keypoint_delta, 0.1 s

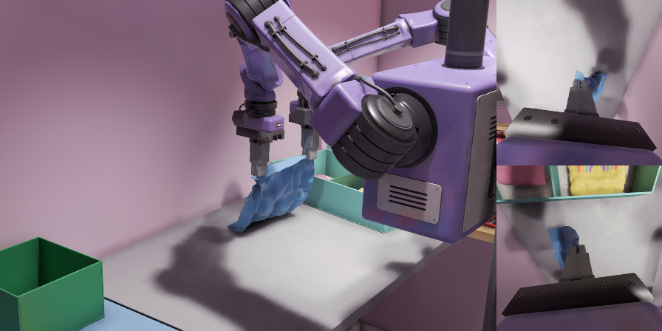R 153 451 1607, 0 100 -1, 76 -1 -65, 3. L 33 450 1469, 0 100 0, -76 0 65, 2. Base. Camera 625, 1 29 96, 100 -2 0

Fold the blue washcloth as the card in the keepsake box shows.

R499462482497500503505500499 L499462475503500495497500502 B500500500
